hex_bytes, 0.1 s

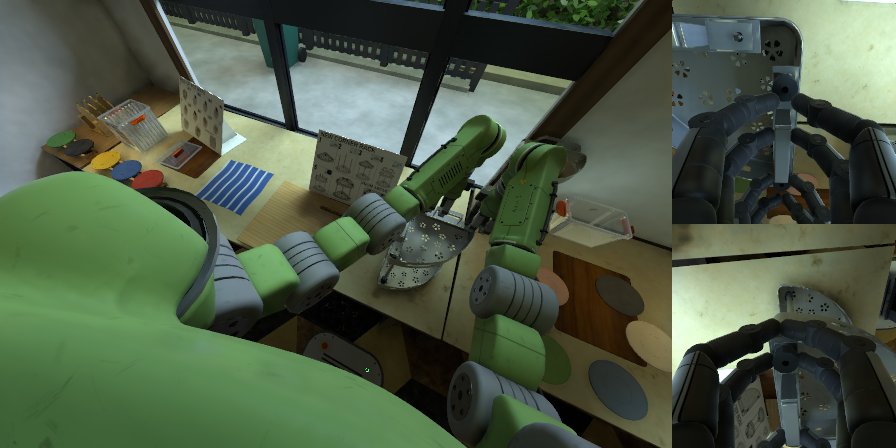R 430 592 365, 0 100 0, -48 0 -88, 0, tips 18 -9 141, 18 4 140, -18 18 145, -18 -16 145. L 314 570 420, 0 100 0, 43 0 90, 9, tips 18 13 144, 18 -12 145, -18 -15 146, -18 13 147. Base. Camera 908, 0 85 53, 100 0 0

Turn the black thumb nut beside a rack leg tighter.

8008077FD800800860FFF8007E381D8008278308008178218007E981B800800800800800800FFF8007667B08008D37888008C4784800738778800800800
